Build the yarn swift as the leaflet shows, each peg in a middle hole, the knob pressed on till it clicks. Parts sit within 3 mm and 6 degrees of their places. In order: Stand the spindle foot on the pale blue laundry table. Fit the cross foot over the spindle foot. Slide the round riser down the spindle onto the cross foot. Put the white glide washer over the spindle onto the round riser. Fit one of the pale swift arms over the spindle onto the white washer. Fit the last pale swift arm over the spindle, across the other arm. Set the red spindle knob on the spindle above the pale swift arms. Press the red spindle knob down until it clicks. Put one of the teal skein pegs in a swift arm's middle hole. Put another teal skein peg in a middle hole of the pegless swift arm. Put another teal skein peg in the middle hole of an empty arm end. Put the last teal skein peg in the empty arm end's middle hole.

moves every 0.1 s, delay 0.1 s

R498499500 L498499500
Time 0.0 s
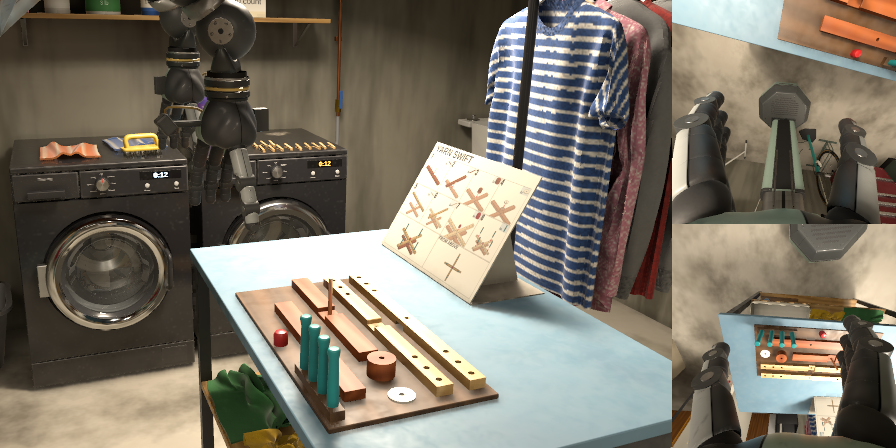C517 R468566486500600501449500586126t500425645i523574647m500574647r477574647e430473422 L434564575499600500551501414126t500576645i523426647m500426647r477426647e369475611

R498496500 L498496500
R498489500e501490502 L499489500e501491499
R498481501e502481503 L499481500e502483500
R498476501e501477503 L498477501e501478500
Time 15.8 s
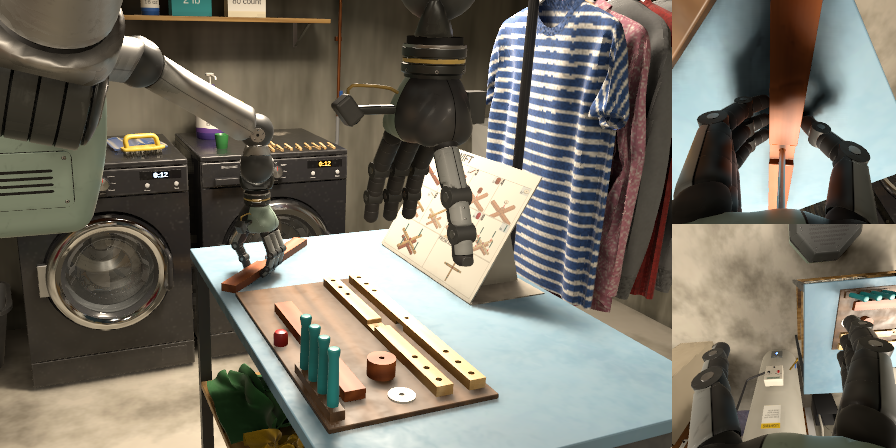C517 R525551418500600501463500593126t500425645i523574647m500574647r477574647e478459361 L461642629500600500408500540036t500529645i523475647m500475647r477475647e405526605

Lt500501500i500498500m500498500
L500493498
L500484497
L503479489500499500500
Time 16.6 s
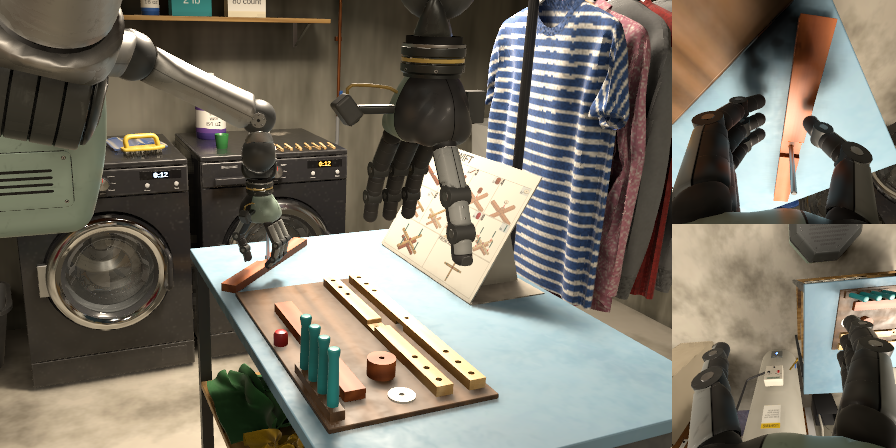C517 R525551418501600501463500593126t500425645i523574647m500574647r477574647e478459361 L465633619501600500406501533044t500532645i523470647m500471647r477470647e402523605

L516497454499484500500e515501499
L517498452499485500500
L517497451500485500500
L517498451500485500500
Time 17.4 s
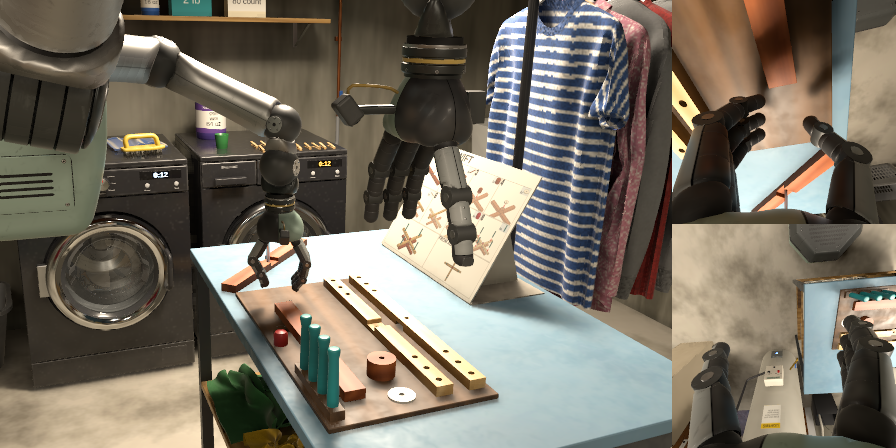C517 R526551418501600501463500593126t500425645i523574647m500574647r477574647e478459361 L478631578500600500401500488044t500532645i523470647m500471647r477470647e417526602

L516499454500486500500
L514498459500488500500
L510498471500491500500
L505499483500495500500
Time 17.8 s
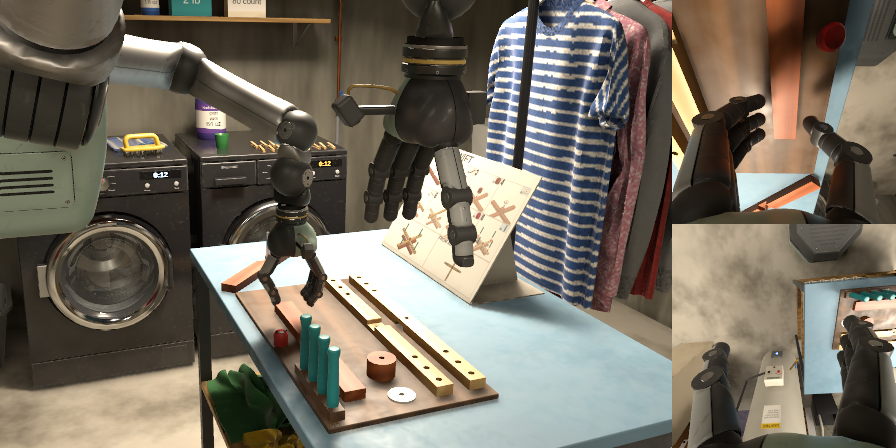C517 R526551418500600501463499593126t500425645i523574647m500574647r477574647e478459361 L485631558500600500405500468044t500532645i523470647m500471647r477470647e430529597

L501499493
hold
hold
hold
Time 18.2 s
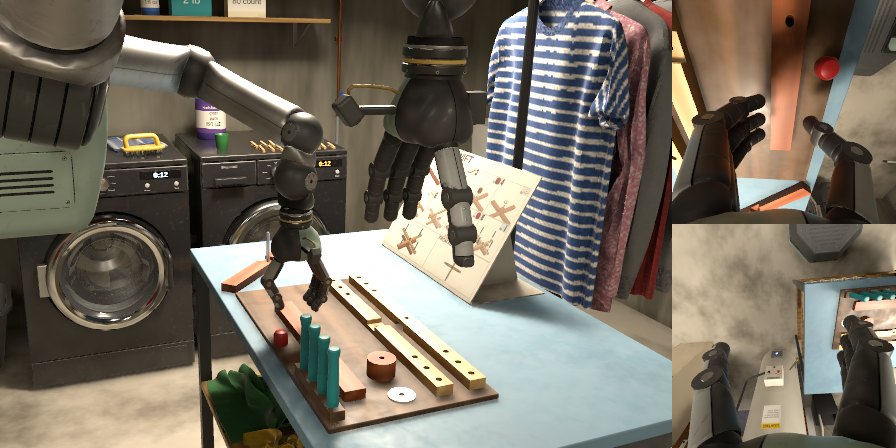C517 R526551418500600501463499593126t500425645i523574647m500574647r477574647e478459361 L486630553500600500407500464044t500532645i523470647m500471647r477470647e433530595

hold
L500506501499499500500
L500512501
L499516501
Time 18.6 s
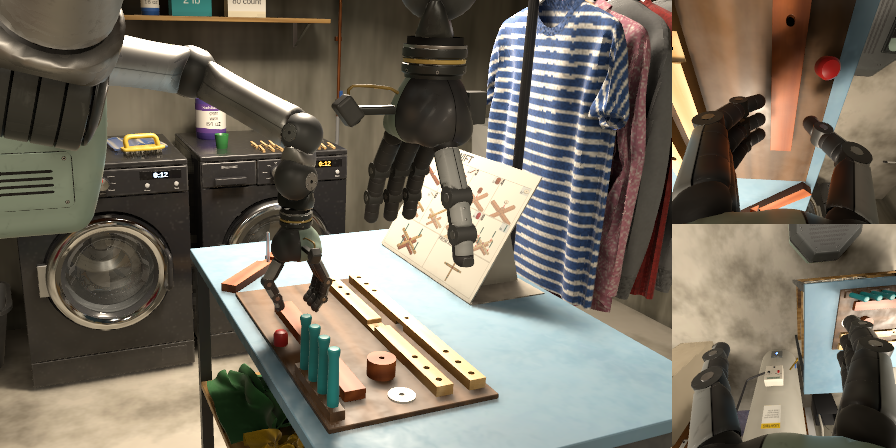C517 R526551418500600501463499593126t500425645i523574647m500574647r477574647e478459361 L487631554500600500407500463044t500532645i523470647m500471647r477470647e433530595

L498516501
L499513500
L499508500500500499500
L499503500
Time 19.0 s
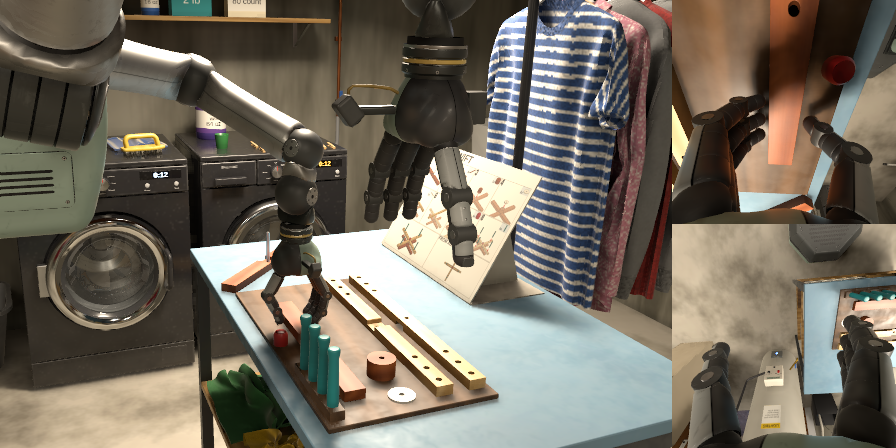C517 R526551418500600501463499593126t500425645i523574647m500574647r477574647e478459361 L486638554500600499407500463044t500532645i523470647m500471647r477470647e434534594

hold
hold
Lt500498500i500502500m500502500r500502500
Lt500495500i500506500m500505500r500506500
Lm500505500
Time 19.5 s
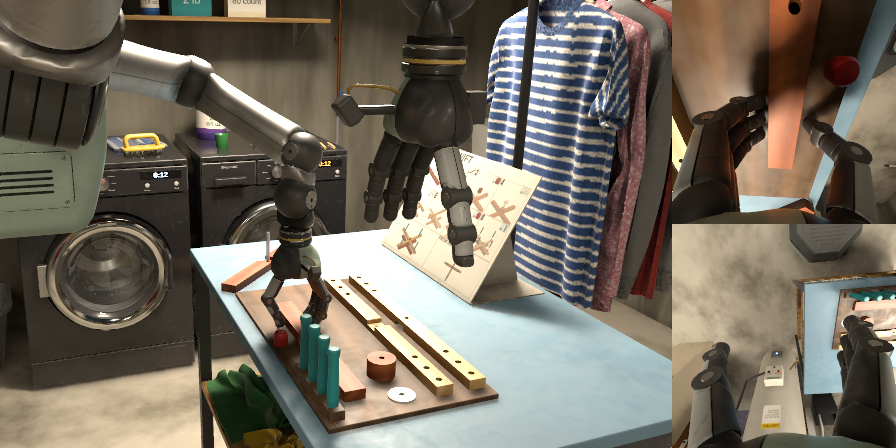C517 R526551418500600501463499593126t500425645i523574647m500574647r477574647e478459361 L486639554501600499407500463042t500531645i523471647m500471647r477471647e433535594

Lt500495500i500506500m500505500r500506500
Lt500495500i500506500m500506500r500506500
Lt500500501i500501500r500506500
Lt500499499i500502499m500501499r500501499
Lt500488496i500506498m500505498r500505498
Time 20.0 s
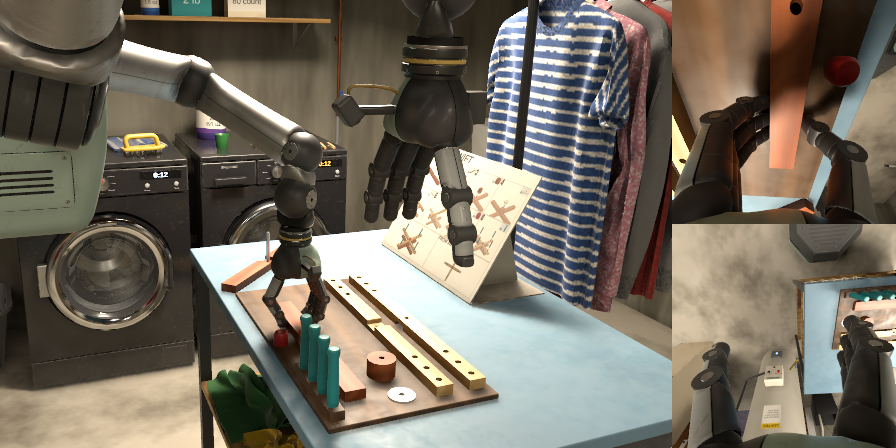C517 R526551418500600501463499593126t500425645i523574647m500574647r477574647e478459361 L487639554501600499407500463034t500528646i523477647m500477647r477478647e433535594

Lt500478492i500511497m500509497r500509497
Lt500472489i500514496m500513496r500514496
L499497500
L499489500i500515495m500514495r500515495
L498479503m500514496e498486504
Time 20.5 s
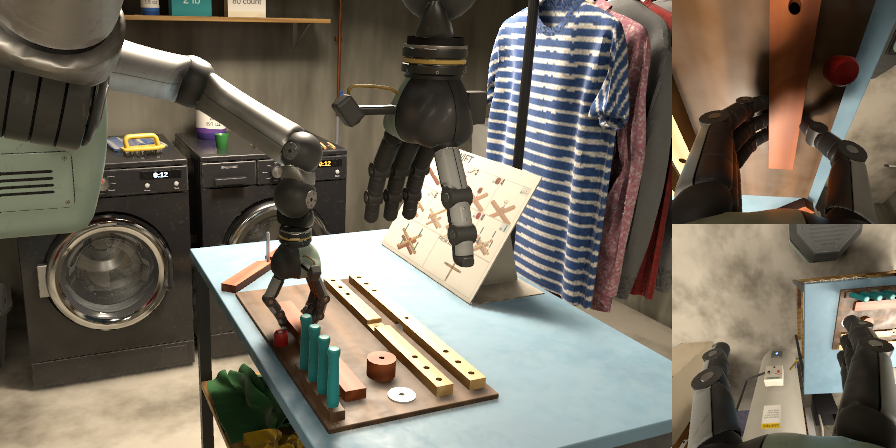C517 R526551418500600501463499593126t500425645i523574647m500574647r477574647e478459361 L486639554501600499407500463030t500525644i523477647m500477646r477478647e433535594

L492471515500499500500
L485468528500496500500
L480473538499491500500
L477480545499487500500
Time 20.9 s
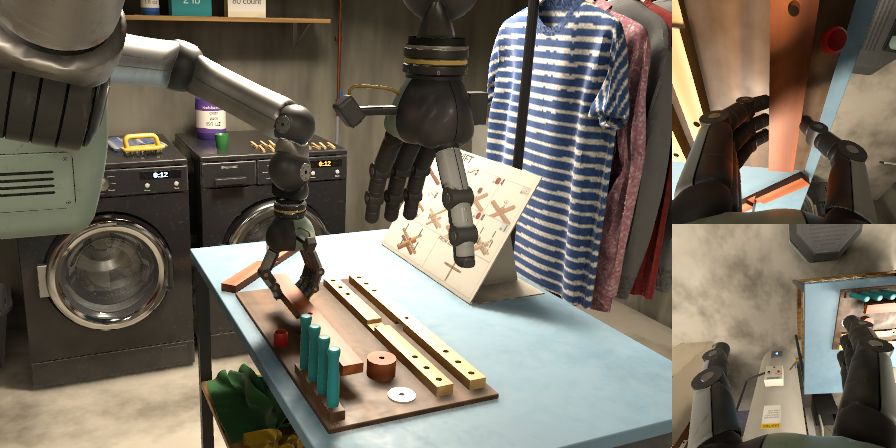C517 R526551418500600501463499593126t500425645i523574647m500574647r477574647e478459361 L483627563501600500409501459030t500525644i523477647m500478646r477478646e427528598

L475486549500486500500
L476490548500488500500
L476492548499489500500e467493506
L475492549500488500500e469491505
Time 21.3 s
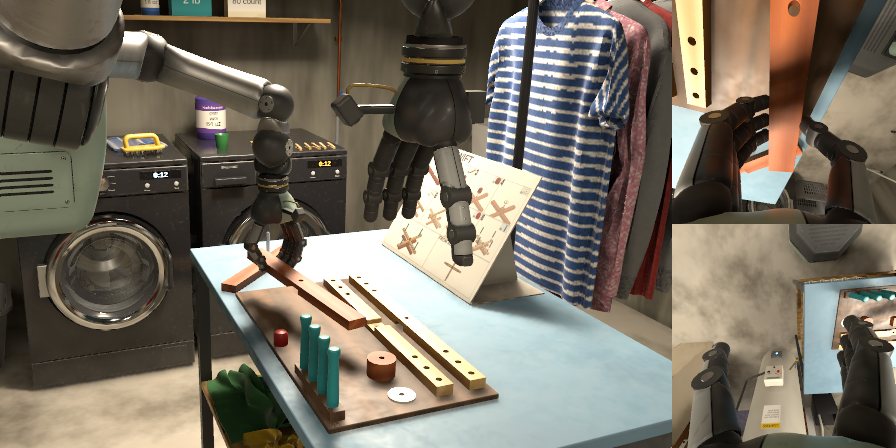C517 R525551418500600501463499593126t500425645i523574647m500574647r477574647e478459361 L473621584501600500418500442030t500525644i523477647m500478646r477478646e410524604

L475492548500488500500
L475491547500489500500
L476490548500489499500
L476492548500488499500
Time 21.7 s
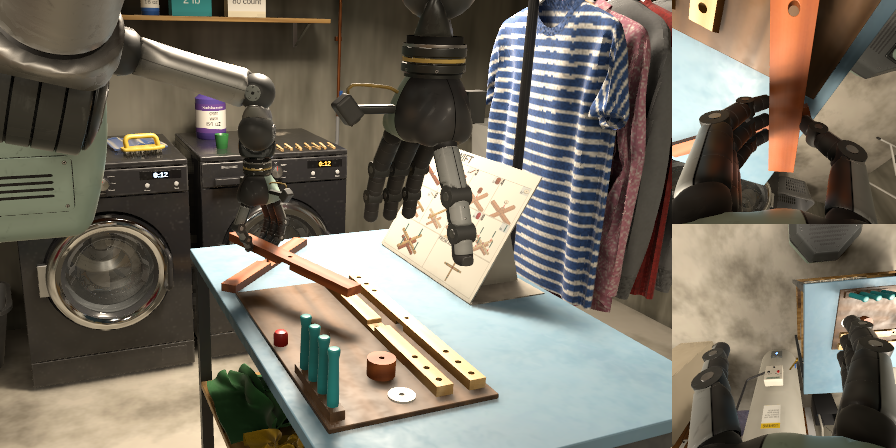C517 R525551418500600501463499593126t500425645i523574647m500574647r477574647e478460361 L463618606501600500430500429030t500525644i523477647m500478646r477478646e396521606

L476492547500489500500
L476492547500489500500e491495500
L476492548500488500500
L476493547500487500500
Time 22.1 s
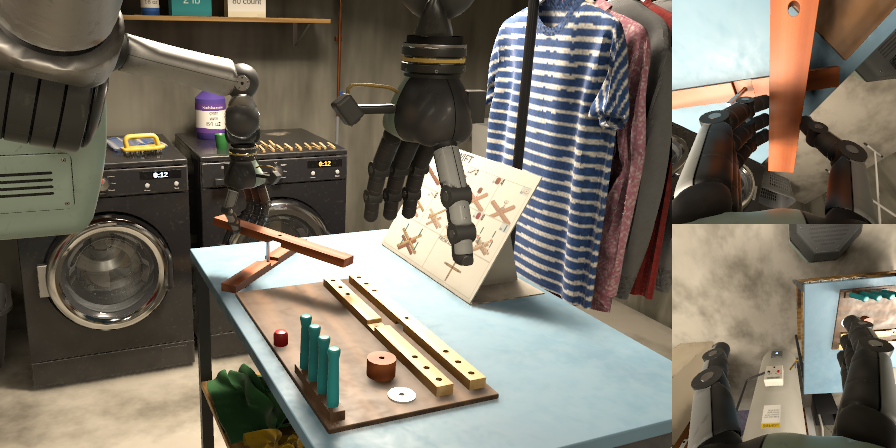C517 R526551418501600501463500593126t500425645i523574647m500574647r477574647e478459361 L454615628501600499444500417030t500525644i523477647m500478647r477478646e388520606

L475496547500487500500
L478499543501488499500
L484505531501492499500
L490509518
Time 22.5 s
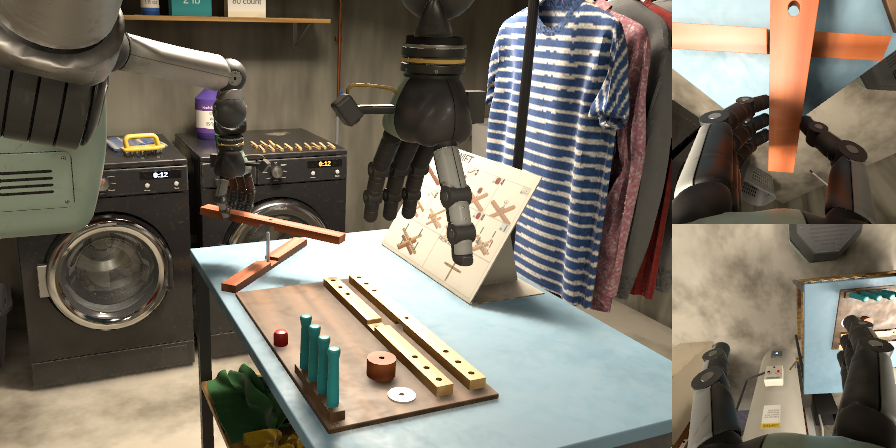C517 R525551418501600501463500593126t500425645i523574647m500574647r477574647e478459361 L445615649501600500460500408030t500525644i523477647m500478647r477478646e388520606

L496506507
hold
hold
hold
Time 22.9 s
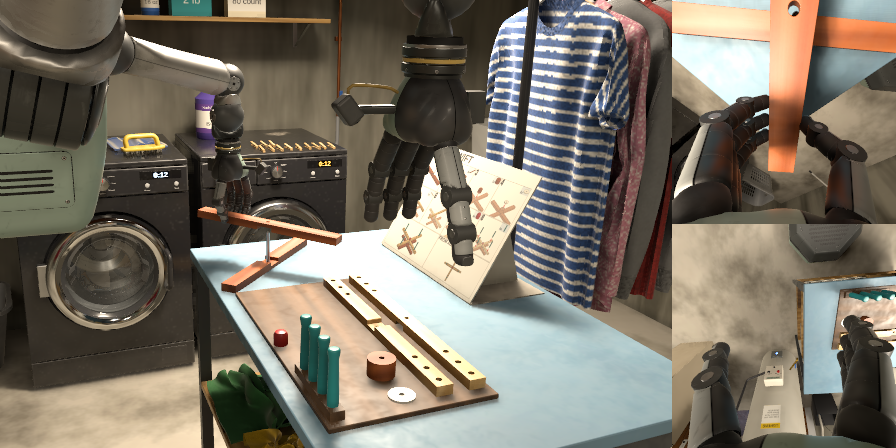C517 R526551418500600501463500593126t500425645i523574647m500574647r477574647e478459361 L443618652501600500461500408030t500525644i523477647m500478647r477478646e390521606

L499498499
hold
L499499498500500499500
L500499497500501497500r500513496
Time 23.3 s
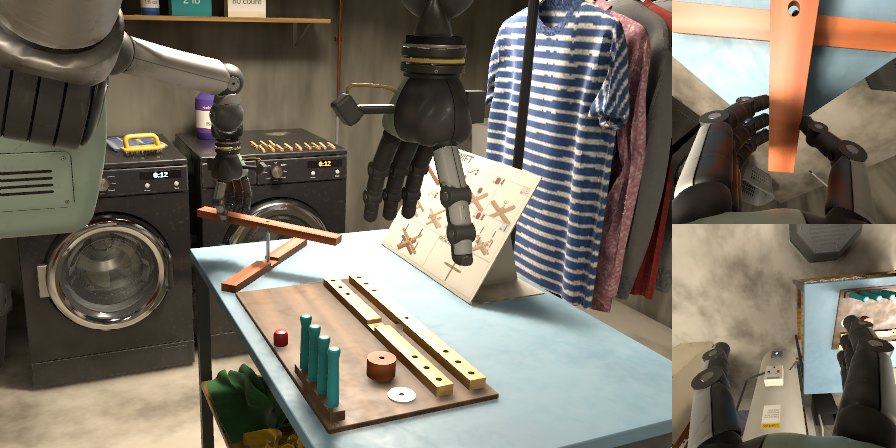C517 R525551418501600501463500593126t500425645i523574647m500574647r477574647e478459361 L443618652501600500461500408030t500525644i523477647m500478647r477478646e390521606

L499498497500501496500
L499498497500500496500
L499498497500500496500
hold
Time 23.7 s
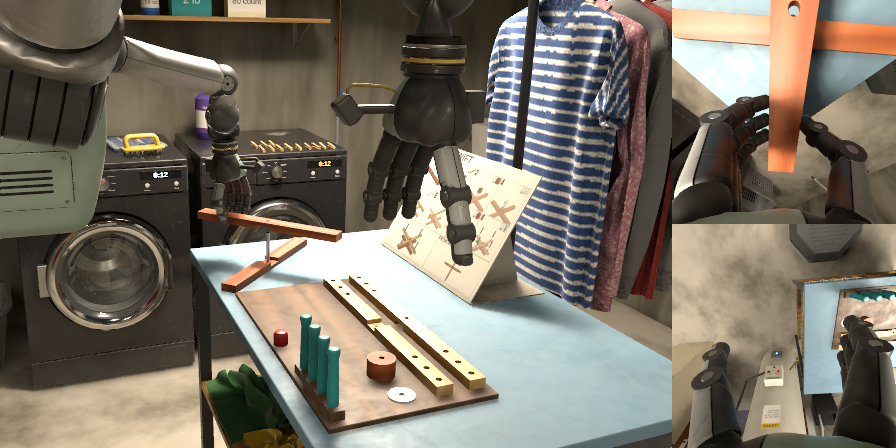C517 R525551418501600501463500593126t500425645i523574647m500574647r477574647e478459361 L443618651506600500460502408030t500525644i523477647m500478647r477478646e387521606

L500498499
hold
hold
hold
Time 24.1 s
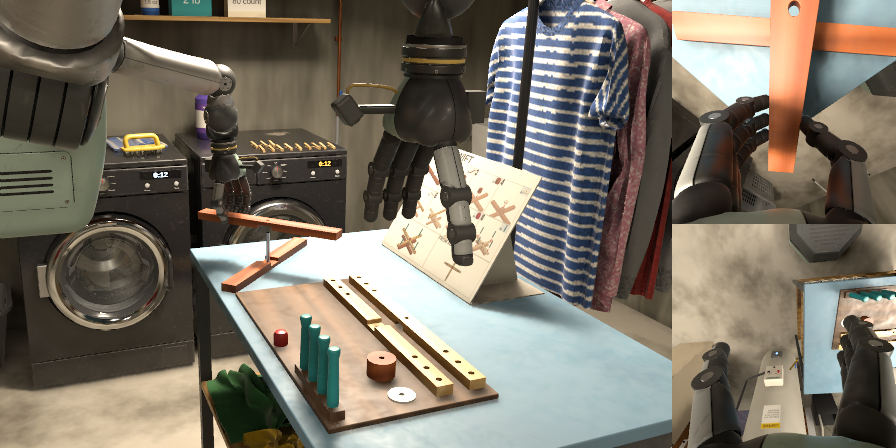C517 R525551418500600501463500593126t500425645i523574647m500574647r477574647e478459361 L443618651507600500460503408030t500525644i523477647m500478647r477478646e386521606

L499498498
hold
L499498498
hold
hold
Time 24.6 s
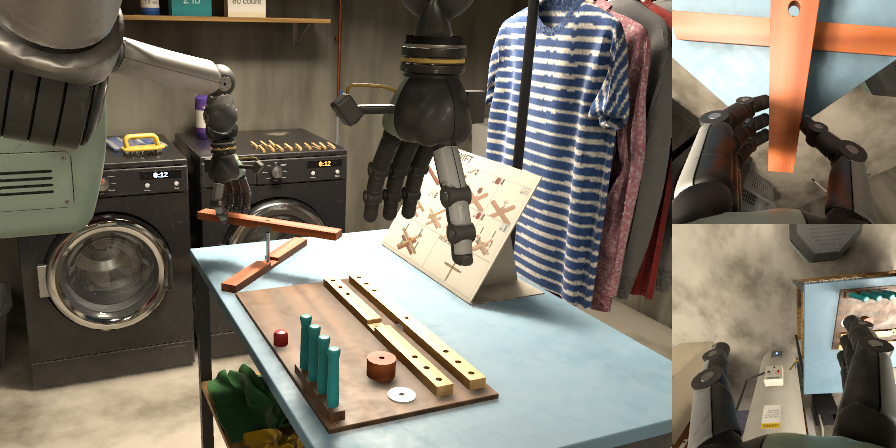C517 R525551418501600501463500593126t500425645i523574647m500574647r477574647e478459361 L443618651507600500460503408030t500525644i523477647m500478647r477478646e385521606

L500500498
L499503498
L499505498499500499500
L500507499
L500508499
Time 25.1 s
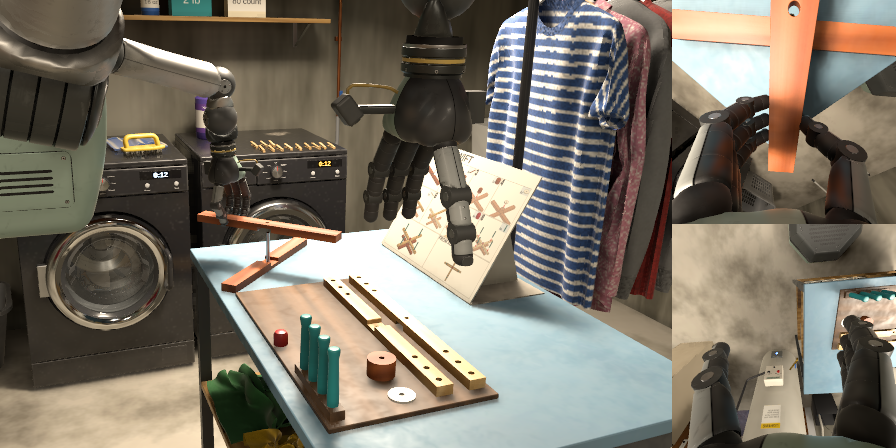C517 R525551418501600501463500593126t500425645i523574647m500574647r477574647e478459361 L443619651507600499460502408030t500525644i523477647m500478647r477478646e386521606

L499507499
L499505499
L499503498
hold
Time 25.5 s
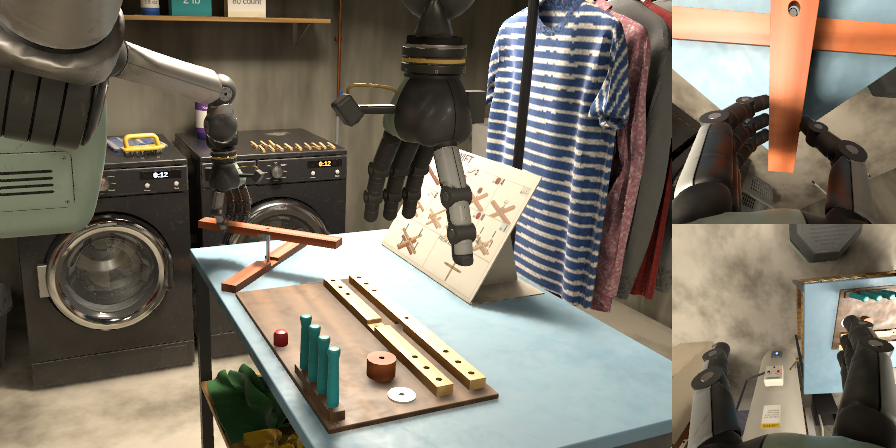C517 R525551418500600501463500593126t500425645i523574647m500574647r477574647e478459361 L443623651507600499460502408030t500525644i523477647m500478647r477478646e387523606

hold
hold
L500508499
L499518499
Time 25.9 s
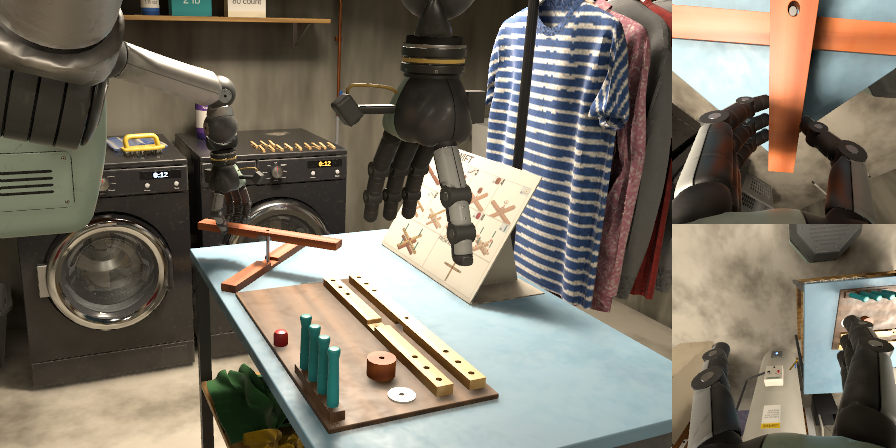C517 R525551418501600501463500593126t500425645i523574647m500574647r477574647e478459361 L443624651507600499460502408030t500525644i523477647m500478647r477478646e387523606

L499525499
L500526499
L500523498
L500517498e509506500
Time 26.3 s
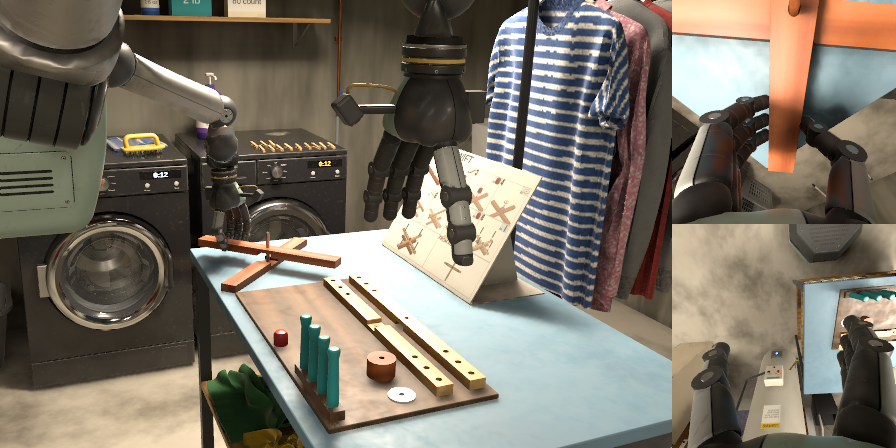C517 R525551418500600501463500593126t500425645i523574647m500574647r477574647e478459361 L443636651507600499460502408030t500525644i523477647m500478647r477478646e391527606

L499511499e507503500
L499508499
hold
L499500499
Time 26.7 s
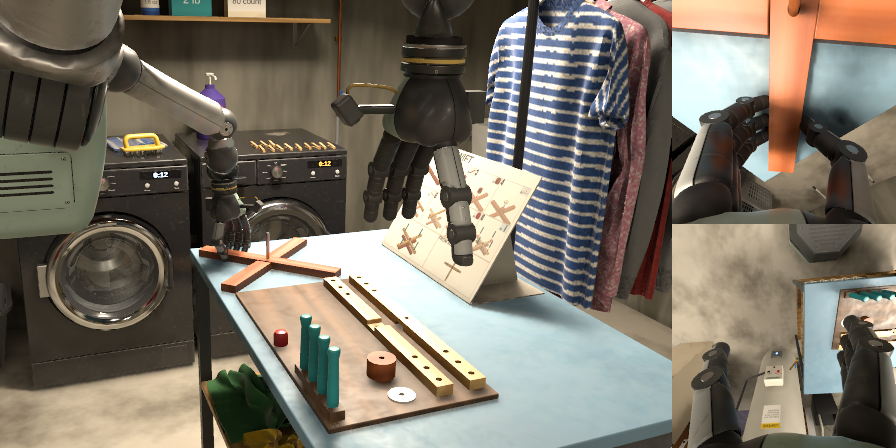C517 R525551418500600501463500593126t500425645i523574647m500574647r477574647e478459361 L443642651507600499460502408030t500525644i523477647m500477647r477478646e394529605

hold
hold
L500499499501500500500t500481493i500512496m500511496r500510497
Lt500493498i500504499m500504499r500503499
Lt500501500i500499500m500499500r500499500
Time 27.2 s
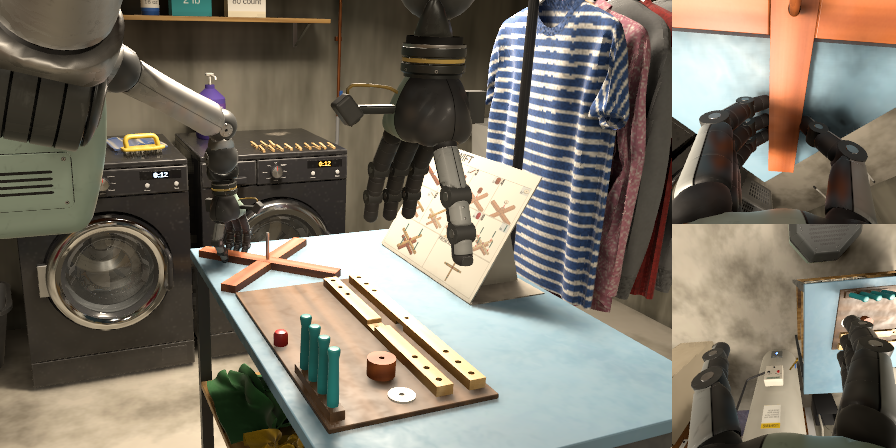C517 R525551418501600501463500593126t500425645i523574647m500574647r477574647e478459361 L443642651507600500460503408031t500525644i523477647m500477646r477478646e394529605

hold
Li500499500m500499500r500499500
Lt500501500i500499500m500499500
Lt500503500i500497500m500497500r500497500
Lt500507500i500492500m500492500r500492500
Lt500512500i500490500m500490500r500489500
Lt500511500i500489500m500489500r500489500
Lt500507500r500492500
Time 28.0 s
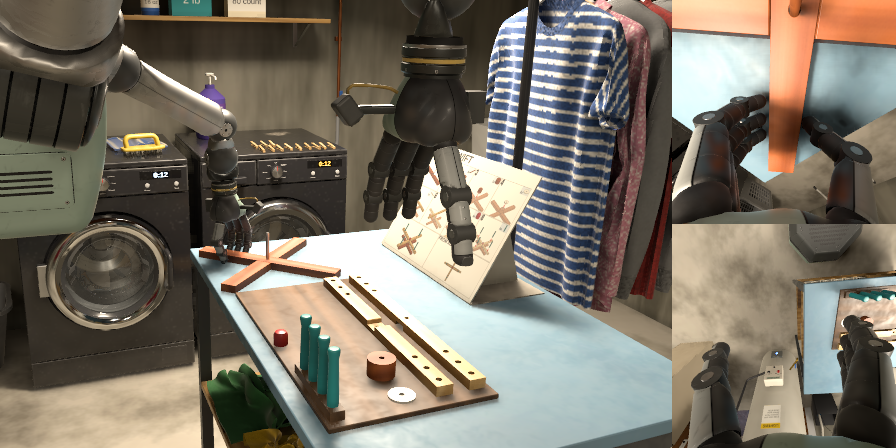C517 R525551418500600501463500593126t500425645i523574647m500574647r477574647e478459361 L443642651507600500460503408045t500533645i523469647m500470647r477470647e393529605

hold
hold
hold
L499497499
L499487498
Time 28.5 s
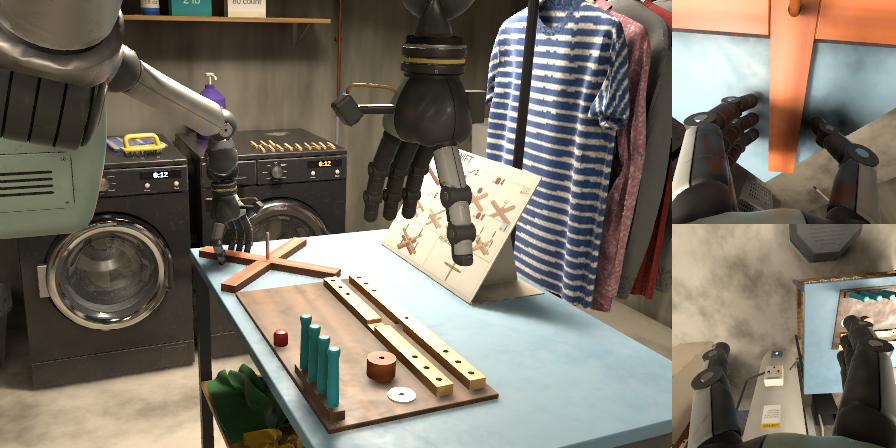C517 R525551418501600501463500593126t500425645i523574647m500574647r477574647e478459361 L443642651507600500460503408059t500539645i523462647m500463647r477462647e393529605

L500475498
L503462494
L506454488500501500500
L511460479500505500500
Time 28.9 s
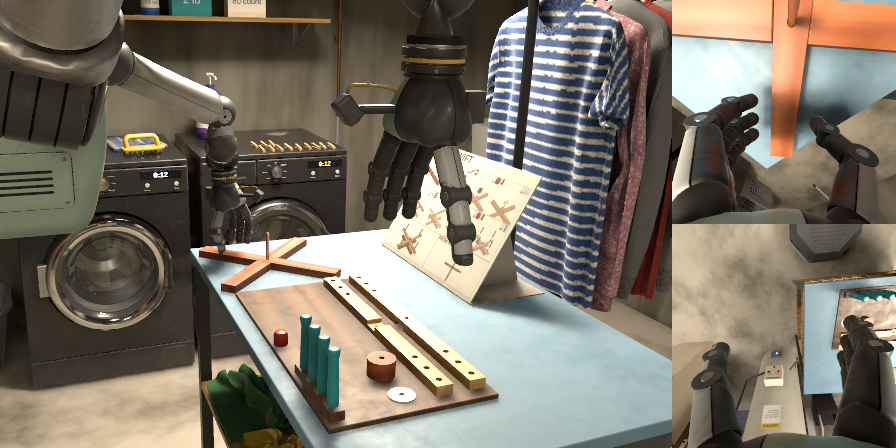C517 R525551418500600501463500593126t500425645i523574647m500574647r477574647e478459361 L443632650508600500460503408059t500539645i523462647m500463647r477462647e389525606

L516473473500510501500
L519485469500515501500
L520491466500518501500
L521496463500518501500
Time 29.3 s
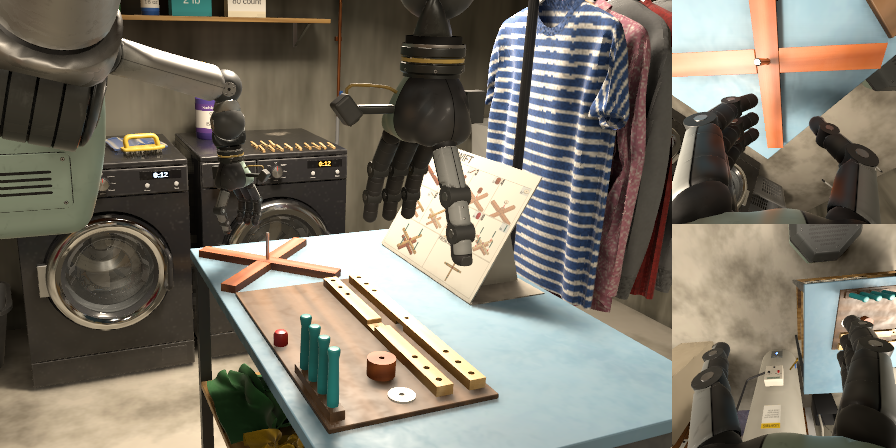C517 R525551418501600501463500593126t500425645i523574647m500574647r477574647e478459361 L450619639507600499448503415059t500539645i523462647m500462647r477462647e385521606

L524499460500518500500e513497502
L526501456500519500500
L527501456501519500500
L527503455501519500500
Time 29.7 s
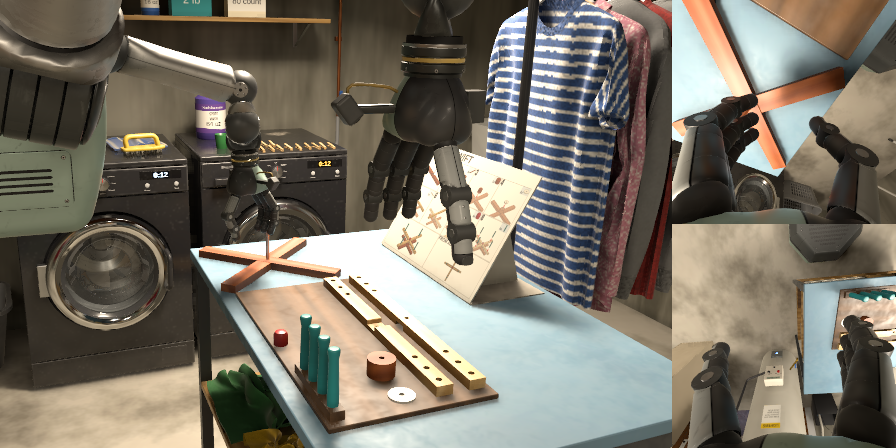C517 R525551418501600501463500593126t500425645i523574647m500574647r477574647e479459361 L459619622506600498426503433059t500539645i523462647m500462647r477462647e389520606

L526503456500519500500
L526502456500518501500
L526502456501518500500e531502498
L526502455501519500500e534499497
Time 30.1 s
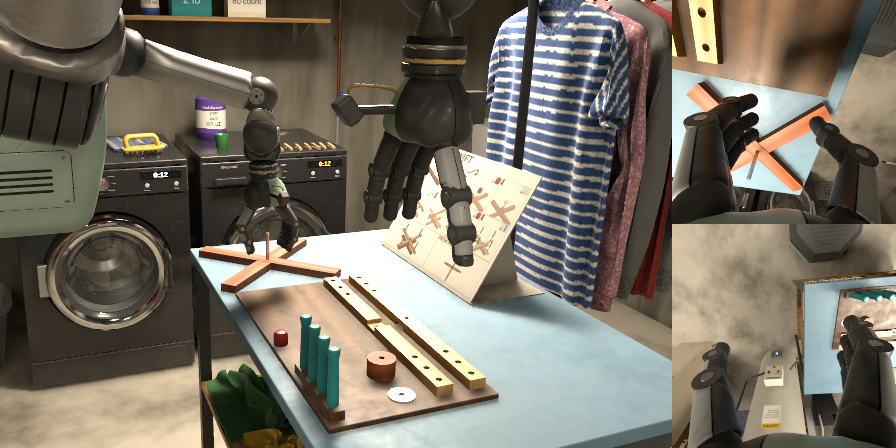C517 R525551418500600501463500593126t500425645i523574647m500574647r477574647e479459361 L471620602505600498410503457059t500539645i523462647m500462647r477462647e399522606

L526503455500519500500
L526502456500519500500
L526502456500518500500
L526502455501518500500
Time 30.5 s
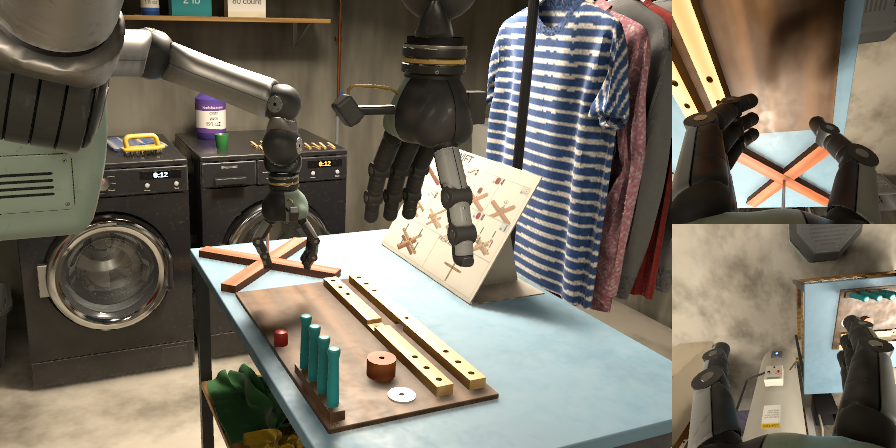C517 R526551418501600501463499593126t500425645i523574647m500574647r477574647e478459361 L482622582504600497401503485059t500539645i523462647m500462647r477462647e414523603

L526502456501519500500
L526503456500519501500e543501482
L526503456500519501500
L526502456501518500500
